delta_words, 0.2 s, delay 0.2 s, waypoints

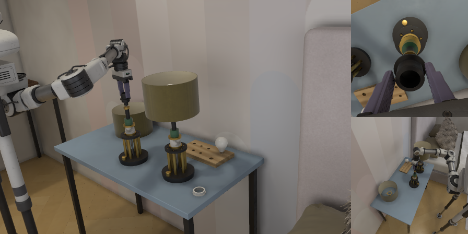R -279 457 1569, 1 100 0, -61 1 79, 46. Base. Camera 802, -3 35 94, 100 8 0

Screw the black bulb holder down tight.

R down 1 tipnear 1 ccw 53 B500501500
